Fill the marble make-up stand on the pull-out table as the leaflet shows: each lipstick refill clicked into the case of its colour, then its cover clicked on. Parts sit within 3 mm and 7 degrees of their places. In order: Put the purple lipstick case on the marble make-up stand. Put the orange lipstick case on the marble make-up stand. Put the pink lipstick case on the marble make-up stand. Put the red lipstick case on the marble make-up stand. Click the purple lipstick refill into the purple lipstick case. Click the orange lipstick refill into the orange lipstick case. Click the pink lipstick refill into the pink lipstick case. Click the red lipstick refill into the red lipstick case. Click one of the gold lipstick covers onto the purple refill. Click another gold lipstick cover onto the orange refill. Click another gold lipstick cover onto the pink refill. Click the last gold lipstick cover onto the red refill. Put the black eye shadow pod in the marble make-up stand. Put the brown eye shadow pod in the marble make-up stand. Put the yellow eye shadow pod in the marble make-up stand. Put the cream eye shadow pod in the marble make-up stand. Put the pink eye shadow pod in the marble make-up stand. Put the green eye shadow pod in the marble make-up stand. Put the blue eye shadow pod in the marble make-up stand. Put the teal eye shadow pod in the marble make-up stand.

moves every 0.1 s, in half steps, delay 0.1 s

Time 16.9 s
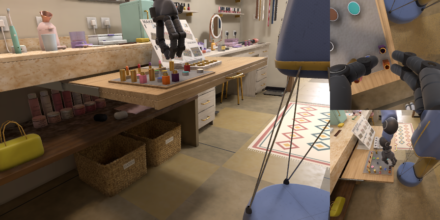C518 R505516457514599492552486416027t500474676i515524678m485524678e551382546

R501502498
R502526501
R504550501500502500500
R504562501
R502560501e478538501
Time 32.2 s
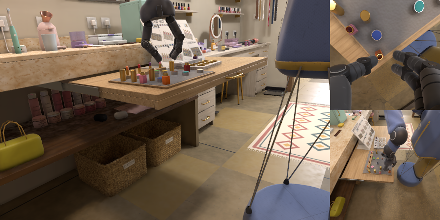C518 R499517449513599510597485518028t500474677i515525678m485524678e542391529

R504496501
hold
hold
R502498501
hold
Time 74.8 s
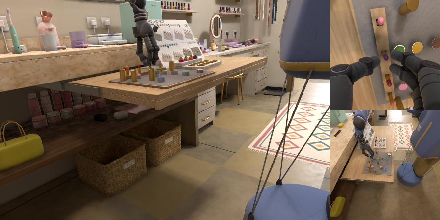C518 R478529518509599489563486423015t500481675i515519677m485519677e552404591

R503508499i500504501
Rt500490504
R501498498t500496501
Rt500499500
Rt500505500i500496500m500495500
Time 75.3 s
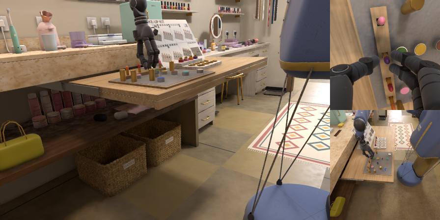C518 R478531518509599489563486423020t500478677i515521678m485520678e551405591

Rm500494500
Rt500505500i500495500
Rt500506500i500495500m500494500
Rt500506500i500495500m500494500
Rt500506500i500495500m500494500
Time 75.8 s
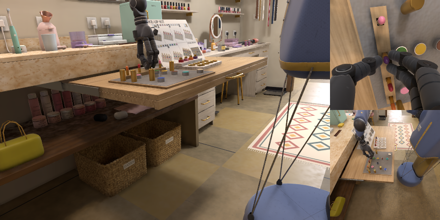C518 R478531518509599489563486423005t500485677i515515678m485512679e551405591

Rt500504498i500497499m500496498
Rt500513493i500489495m500491495
Rt500522488i500481491m500485492
Rt500524487i500479490m500484492
Ri500477490
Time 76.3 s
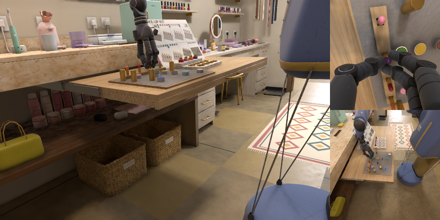C518 R478531518509599489563486423000t500490675i515514678m485501674e551405591

hold
Rt500521489i500477489
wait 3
R501466496e506480496
R501436498e515460494
R503422499
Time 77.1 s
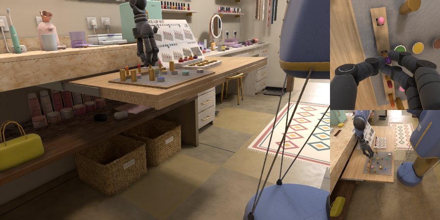C518 R478525518509599489563486423000t500490675i515514678m485500674e553400591

R507428504500498500500
R524442523
R542460544501500498500
R557474564e557484549
R568486574499500497500e567488559
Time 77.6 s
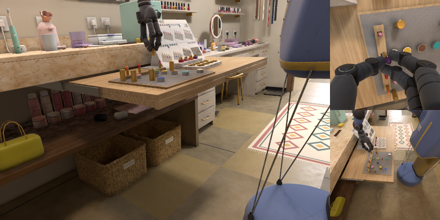C518 R488511530509599489563486424000t500490675i515514678m485500674e565392599

R573494578499498496500
R571496577
R571502577
R572500579i500476488e574502555
R572498579501498496500e576498549
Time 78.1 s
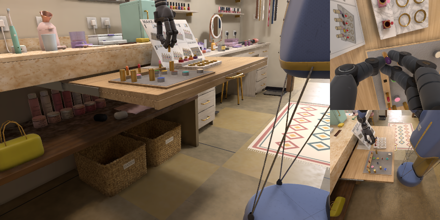C518 R506511550510599489563485424000t500490675i515514678m485500674e586391616

R571498577e573504546
R571500577499500496500e576506545
R572500579499500496500e580508544
R573500578e579510540
R571502577501498496500e578512537
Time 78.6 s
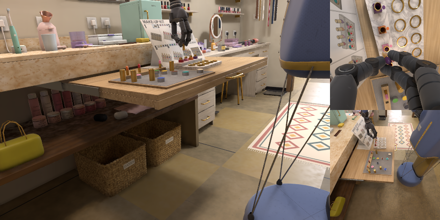C518 R528512575513598488564482425000t500490675i515514678m485500674e609392629

R568508574e573516533
R559514564e562520528
R542522544
R524524523
R508514507
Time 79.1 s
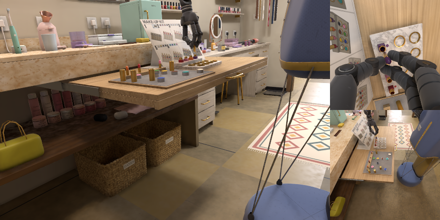C518 R539517588514598488564482425000t500490675i515514678m485500674e624397636

Rt500520490i500475488
hold
R501496496501500498500
hold
hold
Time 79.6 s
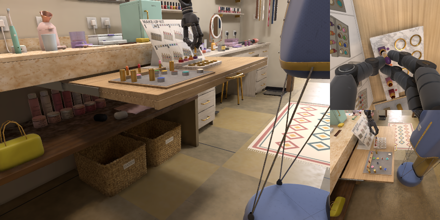C518 R539517588515598488564481425000t500490675i515514678m485500674e624397636

R501504498499500502500
R503508499
R503506499497500501500
hold
hold
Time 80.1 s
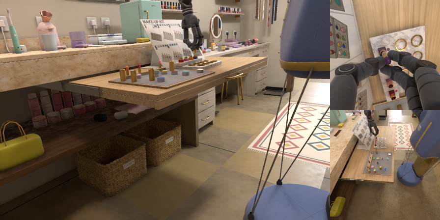C518 R539519588514598487564481426000t500490675i515514678m485500674e625399637

hold
R499498496502500501500
R499502496
R499508497
R501514498
R501516498
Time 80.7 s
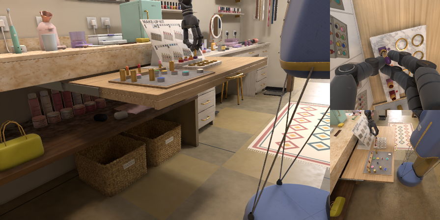C518 R539521588514598487564482425000t500490675i515514678m485500674e624400637

R501516496
R501516496
R501514498
R501512498e499506504
R501512496e499506504
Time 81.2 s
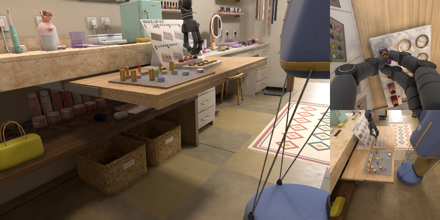C518 R539525588514598487564482425000t500490675i515514678m485500674e622402638

R501512496e499508504
R503508499
R503494499t500522488i500479491
R501480496
R501480496
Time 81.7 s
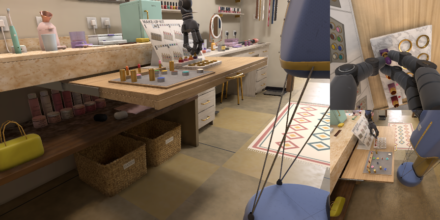C518 R539524588514598487564481425000t500491675i515514678m485500674e623401637

R501486496
hold
hold
R501506498t500517491i500483493m500493496
R501514498t500506497i500494498m500497499
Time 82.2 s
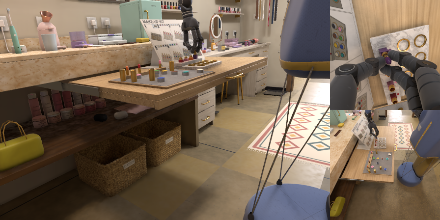C518 R539523588513598487564482425000t500490675i515515678m485500674e623401637

R501510496t500499500i500501500m500501500
Rt500498500i500502500m500502500
Rt500497500i500503500m500503500
Rt500496500i500504500m500504500
R501496498t500491500i500507499m500513502
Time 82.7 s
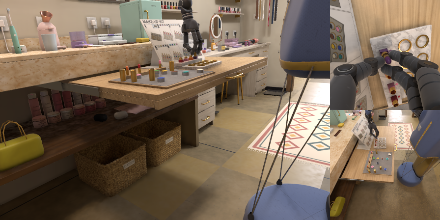C518 R539525588513598487564482425001t500487675i515518678m485503674e623402638

R501492498t500491501i500505500m500515503
R501468498t500494501i500501500m500513503
R499442496i500498500m500508502e515474492
R495436490502498501500e507466485
R486442478500494500500m500502501e489468482
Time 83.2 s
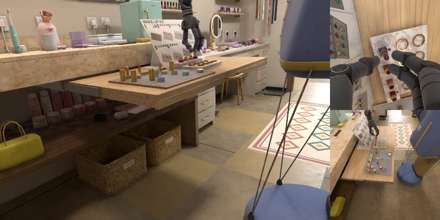C518 R539517588513598487564482425019t500478676i515521678m485519677e625397636

R464458456500492500500
R445474437500490500500
R437488424500486500500
R433494418500486500500e411482457
R433498418501486503500
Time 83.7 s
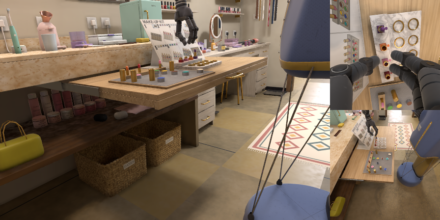C518 R526509573514598489571482432020t500478676i515521678m485520678e606390626

R433500416501486503500
R435500419499486502500e415498452
R433502418499486502500e418498449
R431502417499486504500e419500445
R433502416499484504500e420502443
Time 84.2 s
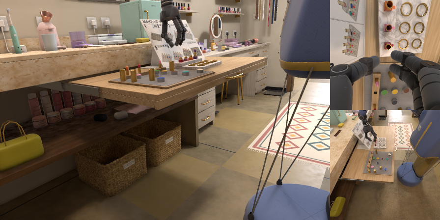C518 R508510551515599492580483442020t500478676i515521678m485520678e582388610

R433500416499484502500e421504440
R433500418499486502500e423506434
R433502418499486502500e426506431
R433502418501486504500e429506429
R433502418501486504500e432508426
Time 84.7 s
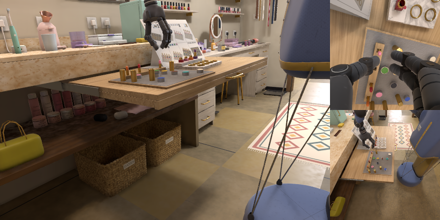C518 R489511529515599493587483454020t500478676i515521678m485520678e561387591

R433502418499486504500e434510421
R433502418499486502500
R433502416501486503500
R433504416501484504500
R434506421499486504500
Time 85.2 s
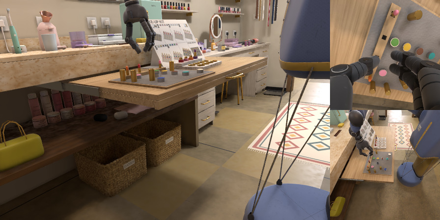C518 R469513504515599496594485469020t500478676i515521678m485520678e544390567

R440514427499488502500
R448526436501488503500
R466532457501492503500e469526449
R484530478499494502500e482520477
R496516494
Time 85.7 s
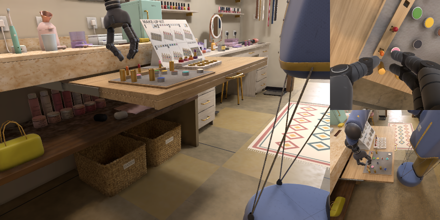C518 R457519490515599497596485477020t500478676i515521678m485520678e534396549

R503504499
hold
hold
R501516498
R501536498
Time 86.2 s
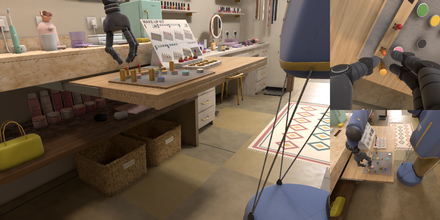C518 R457522490514599497596486478020t500478676i515521678m485520678e534397550

R501542498
R501536498
R503526499
R503518499
hold
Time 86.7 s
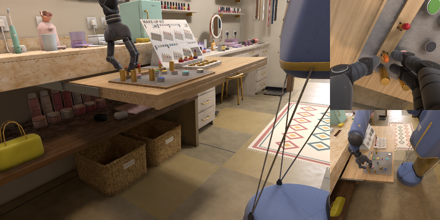C518 R457531490514599497596485478020t500478676i515521678m485520678e531403551

hold
R501498498
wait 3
Rt500504500i500496500m500495500
R499498496
Rt500504500i500496500m500495500
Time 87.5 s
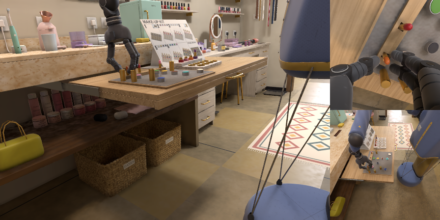C518 R457532490514599497596486478016t500480676i515519678m485518678e531403551

Rt500504500i500495500m500495500
Rt500504500m500495500
Rt500504500i500495500m500495500
Rt500504500i500495500m500495500
Rt500499500i500501500m500495500
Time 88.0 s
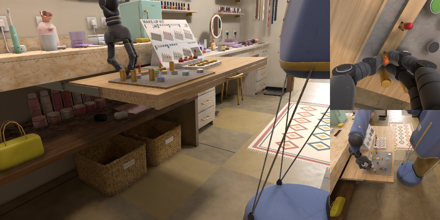C518 R457532490514599497596486478004t500486677i515514679m485510678e531403550

Rt500508496i500493497m500494497
Rt500518491i500485493m500488493
R501492498t500525487i500479490m500484491
R501466498t500522489
R501438498i500477489
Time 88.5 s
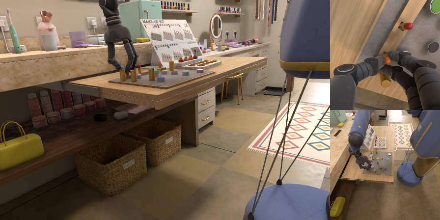C518 R456529490514599497596485478000t500490674i515514678m485501674e532402550

R504420501
R509418505
R522428522499500502500e531454521
R540446543e541458548
R559464562498500499500e548468571
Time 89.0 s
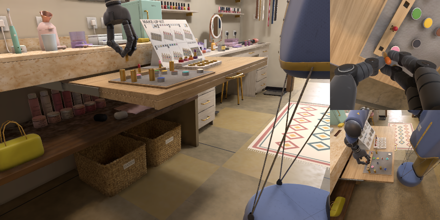C518 R460511494513599497597487478000t500490674i515514678m485500673e540388556

R569476572
R574486576498500499500
R574492576
R572496575
R572496575498498499500e563490576
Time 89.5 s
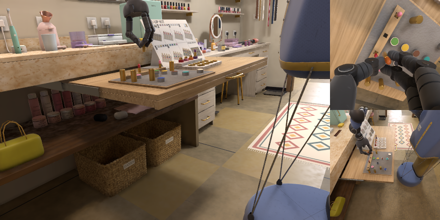C518 R478507514512599495597488478000t500490674i515514678m485500673e557383581

R574494576
R575492578
R573494578
R571496577498500499500e572498567
R572494575
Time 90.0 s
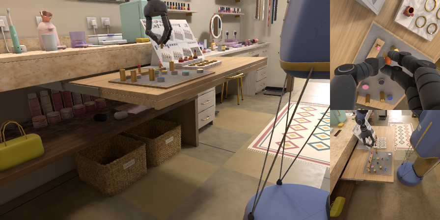C518 R498506536511599494597488479000t500490674i515514678m485500673e578381602

R574494576t500519490i500476488
R574494576500500500500
R571494577e584502556
R572496575e585502550
R570496572500498500500e585508548
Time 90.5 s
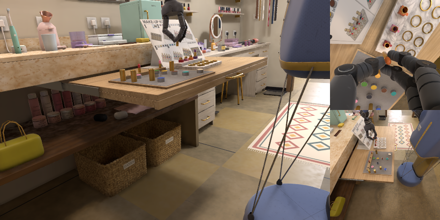C518 R519505560510599492597489479000t500490675i515514678m485500673e602381618

R569504572e581516547
R560510565e569518538
R543520542501500498500e544520527
R523522520e518518517
R507514504e503512510
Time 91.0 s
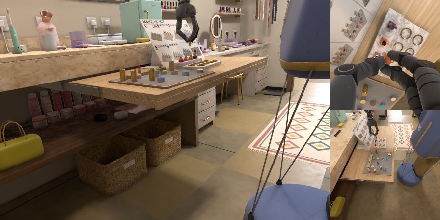C518 R533509575510599491597489480000t500490675i515514678m485500673e617386628

Re499506504
R501496498
R503496499500500500500
R501500498501500498500
R496520499505500491500
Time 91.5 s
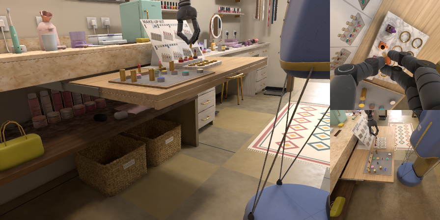C518 R533510575510599492597488480000t500490675i515514678m485500673e617386628

R492540497511498485500
R494540498
R499528497503500497500e476510496
R504512499
Rt500519491i500475488
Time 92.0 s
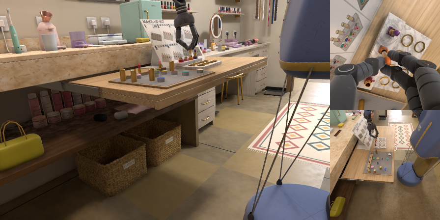C518 R532519576518598497596482480000t500490675i515514678m485500673e606387624

hold
hold
hold
hold
R501502496
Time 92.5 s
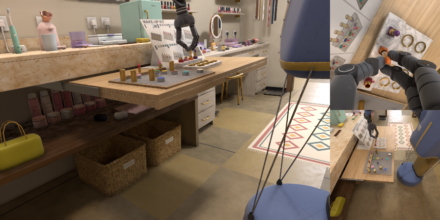C518 R532519576517598497596482480000t500490675i515514678m485500673e606387624

R501508496
R501512496
R501514498
R501516496
R501518496e498532518
